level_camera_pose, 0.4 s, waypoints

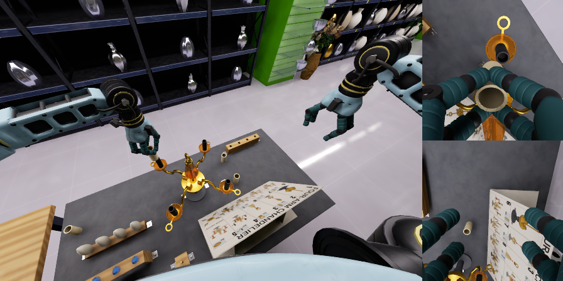R 365 339 338, 0 100 0, 50 0 -87, 58, tips 18 -37 131, 19 37 131, -19 37 131, -19 -37 131. L -222 417 306, 1 100 -1, 25 1 97, 0, tips 20 3 131, 19 -10 130, -19 -7 131, -19 7 130. Base. Head -10 50. Camera 739, 0 77 64, 100 0 0
R591585335500600500550500413058t500500500i500500500m500500500r500500500 L445604327501600499525501597000t500500500i500500500m500500500r500500500 B500500500 E500500

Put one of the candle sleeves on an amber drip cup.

R591585334499600500550500413058t501500500m500501500r500499500 L447604330502600499525500597001t499491496i500512495m500512494r500489495
